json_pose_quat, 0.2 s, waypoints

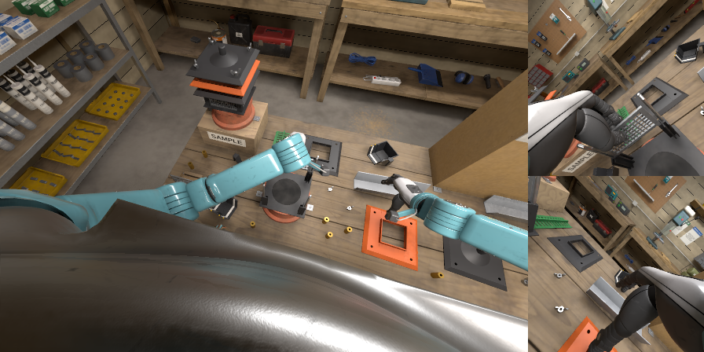R 428 -298 153, 7 1 -100, 99 9 7, 96, tips 15 -12 123, 21 106 124, 4 106 125. L 457 23 216, 7 1 -100, -99 -7 -7, 0, tips 15 -38 124, 24 -52 125, 6 -54 125. Base. Camera 89 18 758, 45 13 -88, 27 -96 0
{"right": {"position": [0.428, -0.298, 0.153], "rotation": [0.022, 0.674, 0.738, 0.026], "gripper": 0.096, "thumb": [0.015, -0.012, 0.123], "index": [0.021, 0.106, 0.124], "middle": [0.004, 0.106, 0.125]}, "left": {"position": [0.457, 0.023, 0.216], "rotation": [0.027, -0.732, 0.680, -0.021], "gripper": 0.000, "thumb": [0.015, -0.038, 0.124], "index": [0.024, -0.052, 0.125], "middle": [0.006, -0.054, 0.125]}, "base": [0.000, 0.000, 0.000]}

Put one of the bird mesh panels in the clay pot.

{"left": {"position": [0.458, 0.021, 0.209], "rotation": [0.041, -0.731, 0.681, -0.011], "thumb": [0.016, -0.049, 0.120], "index": [0.022, -0.045, 0.122], "middle": [0.006, -0.050, 0.123]}}
